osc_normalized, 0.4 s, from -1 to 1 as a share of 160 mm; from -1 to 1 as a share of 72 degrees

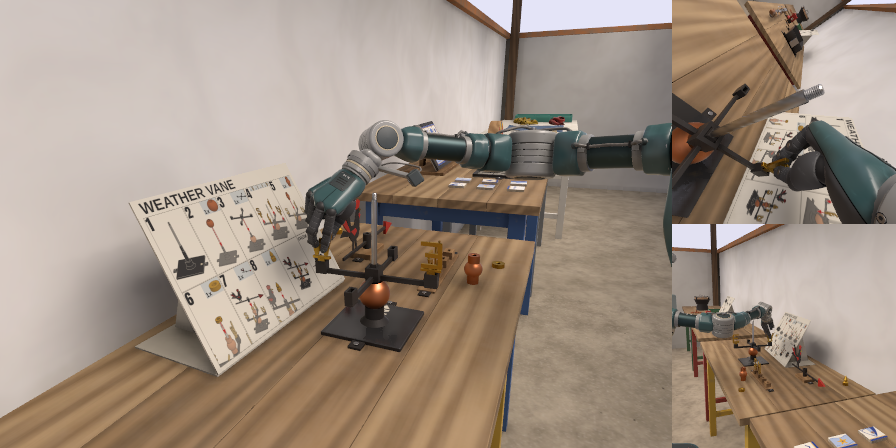R 614 221 150, 34 15 -93, -20 98 9, 0, tips 14 39 125, 25 51 126, 6 54 125, -10 43 56, -22 42 51. Base. Camera -1 791 429, 68 -67 -28, -71 -71 -2

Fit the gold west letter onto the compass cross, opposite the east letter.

[0.000, -0.001, 0.008, 0.000, 0.000, 0.000, 1.00, -0.011, -0.052, 0.019, 0.005, 0.017, 0.004, 0.003, 0.024, 0.012, 0.000, 0.000, 0.000, 0.000, 0.000, 0.000, 0.000, 0.000, 0.000]
